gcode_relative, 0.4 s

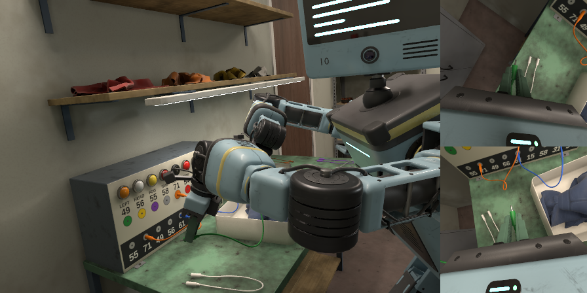R 490 -77 233, 50 -28 -82, -50 -87 0, 10. L 604 143 206, 37 -8 -92, -19 -98 1, 11. Base. Camera 452 833 560, 8 -98 -20, -99 -6 -10

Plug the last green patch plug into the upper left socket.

T1 G91 G1 X0.0 Y0.0 Z0.0 A0.0 B0.0 C0.0 S0.0
T2 G91 G1 X16.2 Y-2.2 Z21.7 A-2.6 B-12.9 C-15.6 S0.0
